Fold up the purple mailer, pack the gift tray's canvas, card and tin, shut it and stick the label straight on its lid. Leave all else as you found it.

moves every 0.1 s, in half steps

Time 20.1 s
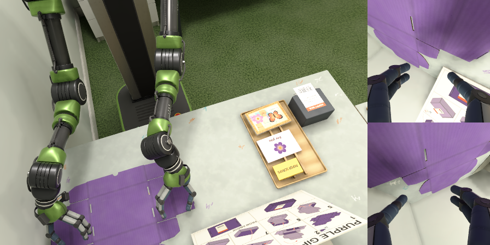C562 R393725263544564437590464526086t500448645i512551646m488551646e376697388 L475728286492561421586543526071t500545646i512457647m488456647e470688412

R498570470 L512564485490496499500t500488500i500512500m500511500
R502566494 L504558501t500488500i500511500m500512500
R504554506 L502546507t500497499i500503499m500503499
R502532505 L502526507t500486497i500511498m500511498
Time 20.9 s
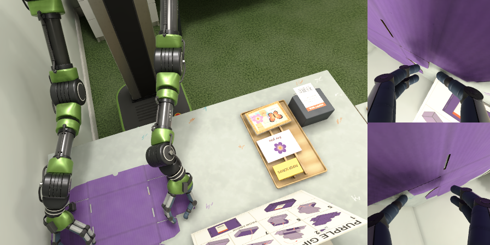C562 R393737259543561433590466527085t500449645i512551646m488551646e376697387 L477739283494558419586544525026t500520643i512478644m488477645e470686410

Lm500495502
hold
hold
Rt500498500 L501498503
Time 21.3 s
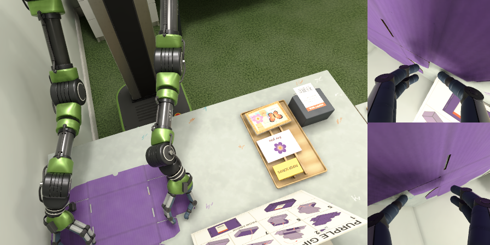C562 R393737259542561433590467527085t500449645i512551646m488551646e376697387 L477739283494558419586544525037t500527645i512473647m488472647e470686410

Lt500504501
hold
Lt500504501
Lt500504501
Lt500504501
Lt500505501
R507502511 L502500507502500501500
R518500527504500499500t500497500 L500500519504502501500
R522500546506500500500 L496500535
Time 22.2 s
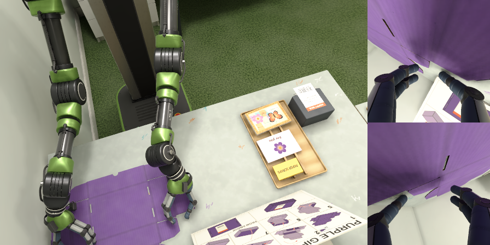C562 R393737260542561433590467527086t500447645i512551646m488551646e376697388 L477739284494558419586544525040t500529646i512472647m488472647e470686411

R519500560508498501500 L492500552506504502500t500504500
R506500574510496501500 L486500571508504503500
R493500587513496500500t500500501 L482500589511506504500
R485500598515494501500 L480502601513506505500t500502500
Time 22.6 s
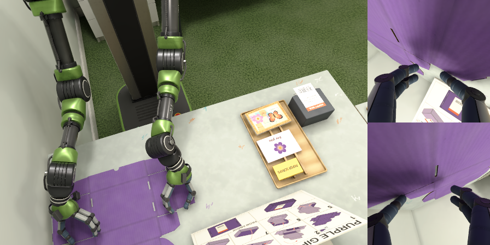C562 R395737270543564436590467527088t500446645i512551646m488551646e376704396 L475738293492561421586544525042t500531646i512472647m488472647e470696420

R480502605516494501500t500501500 L479502609515506505500t500501500
R483502609516492501500t500501500 L482502612515506505500
R485502609518492502500t500501500 L487502612515506505500t500501500
R494500608519492500500 L493502612517506506500t500501500
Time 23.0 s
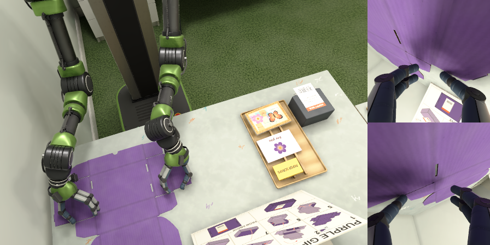C562 R392737287544570443590466527086t500448646i512551646m488551646e374711408 L472738311488567427586544525041t500531645i512472647m488472647e471706433

R502500609521492501500 L502502611517508506500t500500501
R514500606520492498500 L514502611517508506500
R525500606520492496500 L526502608515506505500
R536500604518492496500 L537502606515506505500
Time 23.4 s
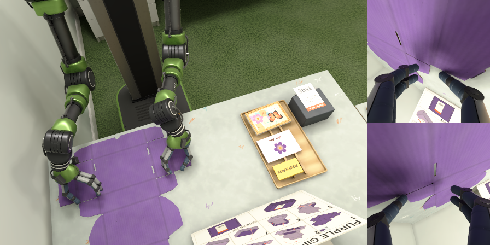C562 R393736304546575452589464527085t500448646i512551646m488551646e374715417 L473738329483573433586544526039t500528646i512472647m488472647e472713445

R545498601519494494500t500500499 L545502602513506505500
R556500596517494493500 L558502596513506505500t500503500
R565498588516494491500 L564502590511504504500
R570498584514494490500 L573502583509504503500
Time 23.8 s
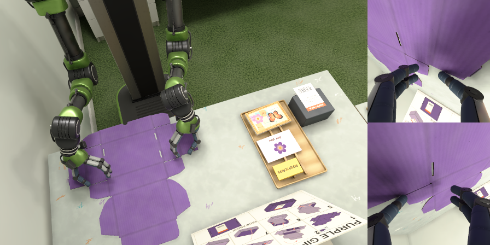C562 R401736319549577460587459527085t500448645i512551646m488551646e374718425 L481738344479577439586544526038t500528645i512472647m488472647e476717455

R577498578514494490500t500499500 L579502578508504503500
R573498570512496489500 L576502569508502503500t500504501
R563500556510496491500 L565502557506502502500
R545500541507498492500t500500501 L548502540t500505501
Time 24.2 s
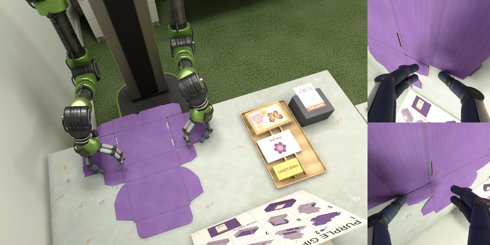C562 R412735330553577465585453526086t500447645i512551646m488551646e376719430 L493738355477578442586544526038t500528645i512472647m488472647e478719462

R526502524 L526502524
hold
R506504506503498497500 Lt500505501
hold
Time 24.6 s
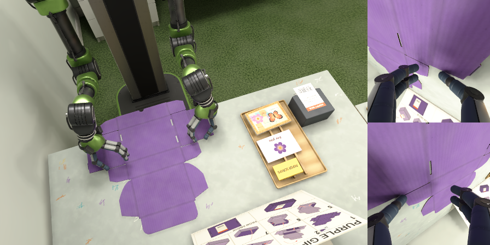C562 R415735333555577466584452526086t500447645i512551646m488551646e376719431 L496738358477579443586544526039t500528645i512472647m488472647e479719464

L503502503502500501500t500506501
Rt500501500
hold
R504504506 L503502503
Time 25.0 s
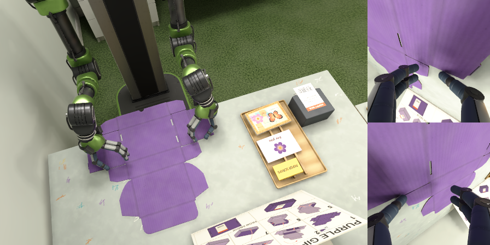C562 R416735333555577467584452526086t500447645i512551646m488551646e376719431 L496738358477579443586544526039t500528645i512472647m488472647e479719464

R518504515504500495500 L517502512t500506501
R534502524506498494500t500501500 L534502523502500501500
R555502538507498492500t500501501 L555502538t500506501
R570502548507498492500 L570502548504502501500
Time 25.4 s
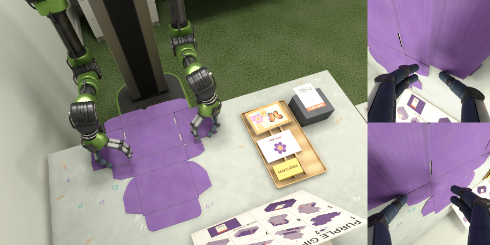C562 R420735336556576468583450526085t500448645i512551646m488551646e376719432 L501738361477579444586544526040t500529645i512472647m488472647e480719465

R580502555506498494500 L580504555506502502500
R582502556508496496500 L582504556
R570504548 L568504547504502501500
R551502535 L550500534
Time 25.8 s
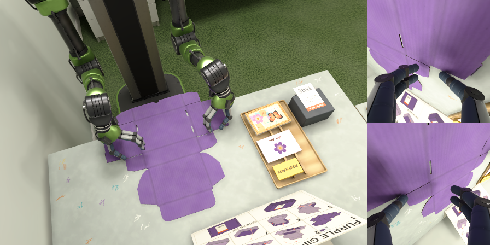C562 R432735344558576471582448525085t500449646i512551646m488551646e378719434 L513738369475580446586544526040t500529645i512472647m488472647e481720468

R522494510t500499500 L519484517
R496486486503496492500 L487466508500498500500
R478480459509484474500 L437454516497498497500
R469478443516472453500 L393456535495498496500t500497500
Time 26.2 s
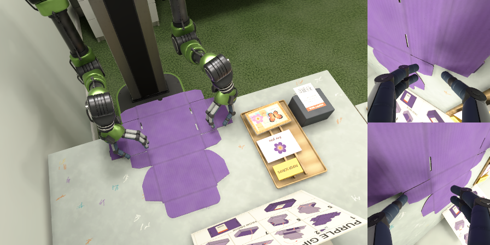C562 R434733343561575474579444527085t500448646i512551646m488551646e379719432 L513734371476580446586544527045t500534646i512472647m488472647e481720468

R468480434522460436500 L358472554490496492500t500496499
R469480432525454428500 L346486565487492489500t500495499
R473482431526452424500 L345498569483492488500
R476482435525456428500 L347502569481492487500
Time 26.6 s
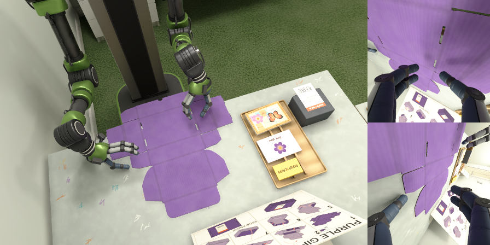C562 R430730332588548502545417532085t500448646i512551646m488551646e375715418 L489731381483578440587540527040t500530645i512472647m488472647e475721485

R482486454518468447500 L347504569479492486500
L347504569479492486500
L347502569479492486500
L356502568481492487500
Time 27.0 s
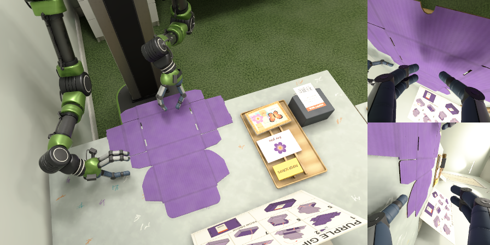C562 R428728327595526518520407529085t500448646i512551646m488551646e372711407 L464731392492572431589536528040t500529645i512472647m488472647e481720499

L396502550486494491500
hold
hold
hold
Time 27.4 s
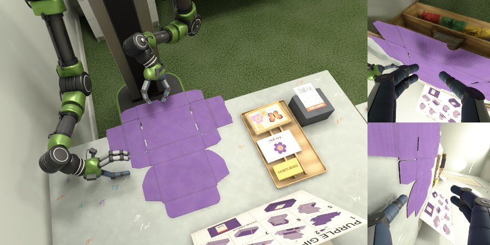C562 R428728327595526518520407529085t500448646i512551646m488551646e372711407 L451731398498568426590534528040t500529645i512472647m488472647e486720498

hold
L499500502
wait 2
L497502501
L497502501
hold
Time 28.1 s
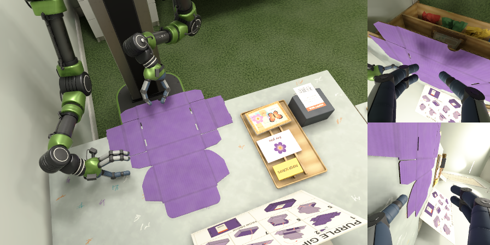C562 R428728327595526518520407529085t500448646i512551646m488551646e372711407 L451732398497568427590534528040t500529645i512472647m488472647e485720497

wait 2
L499500502
hold
Re500492500 Le503490503
R499500502e499484502 Le504482506
Re499478502 Le506474508
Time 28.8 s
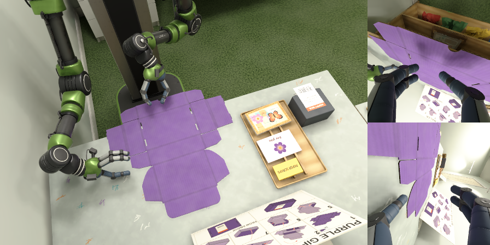C562 R428728327595526518520407529085t500448646i512551646m488551646e372710407 L451732397497568427590534528040t500529645i512472647m488472647e486719498

Re499474502 L499502502e507470509
Re499470502 Le507466511
Re501464503 Le507460511
R501500503e501460503 Le509456512
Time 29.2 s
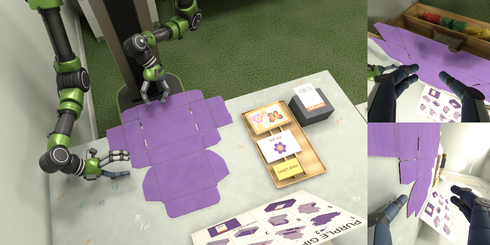C562 R428728327595526518520406529085t500448646i512551646m488551646e372705408 L451732397497568426590534528040t500529645i512472647m488472647e487713499

Re499456502 L501500503e509450512
Re499452502 Le509448512
Re500448500 Le507444511
Re501444498 Le506444508
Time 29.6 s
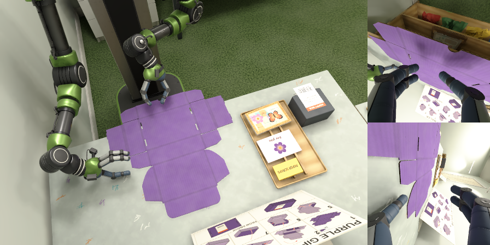C562 R428728327595526518520406529085t500448646i512551646m488551646e372697408 L451732397497568427590534528040t500529645i512472647m488472647e488705501

Re501444496 Le506442508
Re499442496 Le504442506
Re500442494 Le504442506
Re501440492 Le503444503
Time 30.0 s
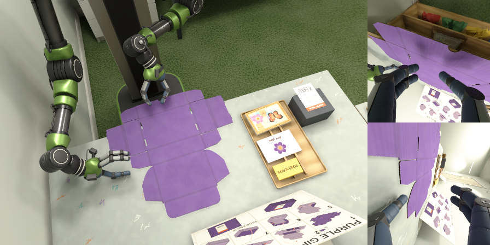C562 R428728327595526518520406529085t500448646i512551646m488551646e372688408 L451732397497568426590534528040t500529645i512472647m488472647e489696502

Re501440490 Le501444503
Re500438487 Le499444502
Re501436485 Le500444500
Re501434484 Le498444499
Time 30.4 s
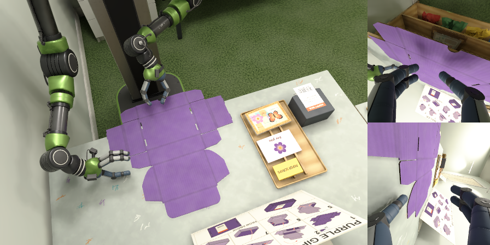C562 R428728327595526518520406529085t500448646i512551646m488551646e373678406 L451732397497568426590534528040t500529645i512472647m488472647e489686502

Re500434481 Le497444497
Re501434479 Le497446497
R499498502e502438477 Le497452497
Re501446479 L501498503e497460497
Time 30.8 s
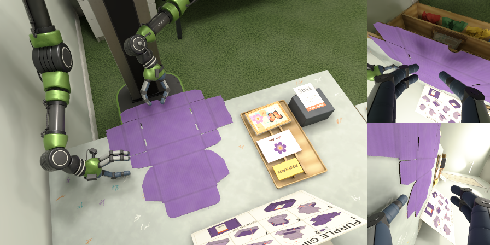C562 R428728327595526518520406529085t500448646i512551646m488551646e373667403 L451732397497568426590534528040t500529645i512472647m488472647e489678502

Re502454482 Le497466497
Re501460484 Le497472497
R501496503e501466485 L499496502
Re502474488
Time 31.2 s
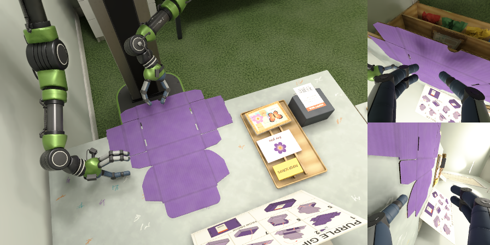C562 R428728327595526518520407529085t500448646i512551646m488551646e373660400 L451732398497568427590534528040t500529645i512472647m488472647e488672501

R501496503
hold
hold
L499528497
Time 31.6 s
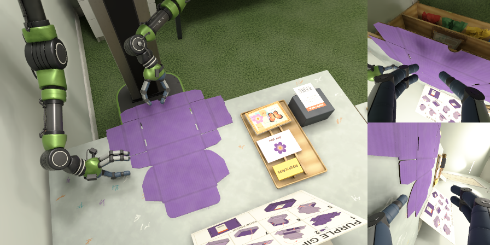C562 R428728327595526518520407529085t500448646i512551646m488551646e373658399 L451732397497568427590534528040t500529645i512472647m488472647e488671501

L498556493498500499500
L498566493
R499498502 L499552496
L500530500
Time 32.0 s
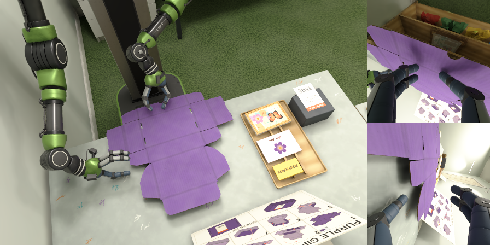C562 R428728327595526518520407529085t500448646i512551646m488551646e373658399 L451742396497567426590534528039t500529645i512472647m488472647e486672498

hold
Lt500501500
hold
hold
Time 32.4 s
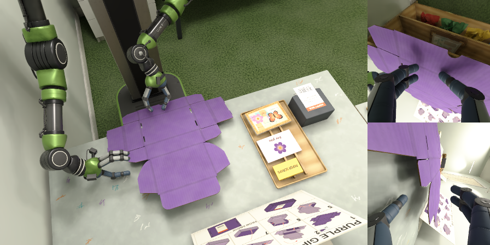C562 R428728327595526518520407529085t500448646i512551646m488551646e373658399 L451743396497567426590534528039t500528645i512472647m488472647e486672498

R530504517493494495500 Lt500501501
R561510532487488489500
R586512545487482489500 Lt500502501
R594510547489478490500
